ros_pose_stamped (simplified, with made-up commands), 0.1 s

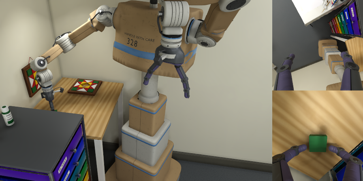R 347 -475 42, -1 1 -100, 54 84 0, 57, tips 0 -37 136, 0 37 137. L 410 258 480, 0 0 -100, 0 -100 0, 126, tips 0 75 146, 0 -74 147. Base. Camera 983 475 840, -74 -42 -53, -51 86 3
right_pose: {position: {x: 0.3472, y: -0.4754, z: 0.0417}, orientation: {x: -0.283, y: -0.959, z: -0.003, w: 0.004}}
right_gripper: {position: 0.0567}
right_thumb: {thumb_x: 0.0000, thumb_y: -0.0366, thumb_z: 0.1357}
right_index: {index_x: 0.0000, index_y: 0.0367, index_z: 0.1368}
left_pose: {position: {x: 0.4104, y: 0.2579, z: 0.4797}, orientation: {x: -1.000, y: 0.000, z: 0.001, w: 0.001}}
left_gripper: {position: 0.1261}
left_thumb: {thumb_x: 0.0000, thumb_y: 0.0746, thumb_z: 0.1460}
left_index: {index_x: 0.0000, index_y: -0.0740, index_z: 0.1466}
base: {forward: 0.0000, left: 0.0000, turn_left: 0.000}

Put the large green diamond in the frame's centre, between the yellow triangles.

right_pose: {position: {x: 0.3505, y: -0.4756, z: 0.0399}, orientation: {x: -0.274, y: -0.962, z: 0.000, w: 0.001}}
right_thumb: {thumb_x: 0.0000, thumb_y: -0.0366, thumb_z: 0.1360}
right_index: {index_x: 0.0000, index_y: 0.0370, index_z: 0.1366}
left_pose: {position: {x: 0.4095, y: 0.2575, z: 0.4802}, orientation: {x: -1.000, y: 0.000, z: 0.002, w: 0.001}}
base: {forward: 0.0001, left: -0.0001, turn_left: 0.000}
